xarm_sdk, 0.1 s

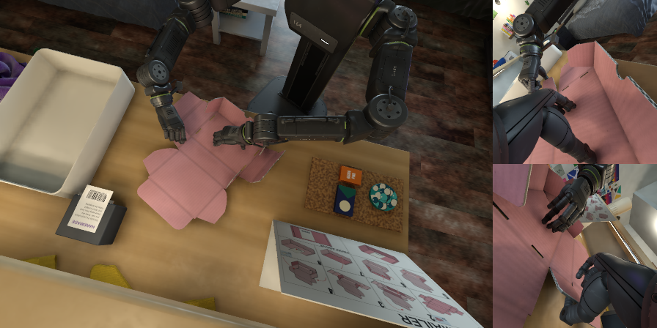R 701 -115 26, 41 17 -90, 17 95 26, 19, tips 14 17 90, 14 62 91, 5 37 62, -8 34 55, -18 33 50. L 587 25 13, 8 1 -100, -31 95 -1, 75, tips 12 5 105, 17 -81 106, 3 -84 105, -11 -85 102, -23 -83 88. Base. Camera 815 220 711, -28 -15 -95, -63 77 6
right.set_servo_cartesian([700.5, -115.3, 26.4, 164.0, 21.2, 164.0])
right.set_gripper_position(205)
right.move_thumb(14.1, 17.0, 90.4)
right.move_index(13.7, 61.5, 91.4)
right.move_middle(5.4, 36.5, 62.0)
right.move_ring(-8.2, 33.8, 55.4)
right.move_little(-17.9, 32.7, 50.0)
left.set_servo_cartesian([587.3, 24.7, 13.3, -179.4, 4.4, -161.7])
left.set_gripper_position(793)
left.move_thumb(11.7, 5.2, 104.6)
left.move_index(17.0, -81.4, 106.5)
left.move_middle(3.0, -83.8, 104.5)
left.move_ring(-10.8, -85.1, 102.0)
left.move_little(-23.3, -83.3, 88.3)
base.move(0.0, 0.0, 0.0)

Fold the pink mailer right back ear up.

right.set_servo_cartesian([699.3, -89.9, 46.5, 163.9, 21.0, 164.0])
right.set_gripper_position(202)
right.move_thumb(14.0, 17.6, 90.4)
right.move_index(13.8, 61.6, 91.7)
right.move_middle(4.9, 36.5, 62.3)
right.move_ring(-8.7, 33.8, 55.4)
right.move_little(-17.4, 32.6, 50.0)
left.set_servo_cartesian([587.1, 26.3, 2.6, -180.2, 4.1, -161.9])
left.set_gripper_position(631)
left.move_thumb(12.7, 0.2, 105.6)
left.move_index(17.0, -83.4, 106.5)
left.move_middle(3.8, -82.9, 105.5)
left.move_ring(-10.9, -84.7, 101.6)
left.move_little(-23.1, -84.1, 87.2)
